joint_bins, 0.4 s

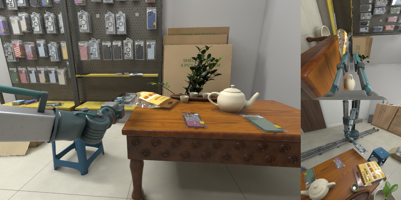R joints 46 71 129 123 -71 47 -27, 744 -492 500, 100 -4 0, 0 0 100, 15. Torso joints 245. Base. Camera 149 -679 679, 96 9 -26, 9 -100 -1

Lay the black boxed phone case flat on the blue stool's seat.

98 122 114 114 161 102 99 31 128 128 128 128
